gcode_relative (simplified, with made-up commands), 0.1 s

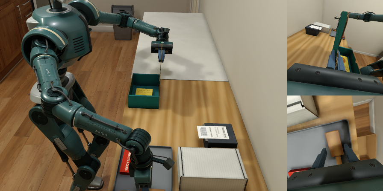R 521 -578 894, 15 2 -99, 10 -100 0, 55. L 480 119 1030, 8 -96 -26, -100 -9 2, 3. Base. Camera 607 -1213 1673, -13 83 -54, 99 16 0

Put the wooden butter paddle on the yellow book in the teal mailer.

T1 G91 G1 X0.1 Y0.2 Z-4.6
T2 G91 G1 X0.0 Y0.0 Z0.0 A0.0 B0.0 C0.0 S5.9
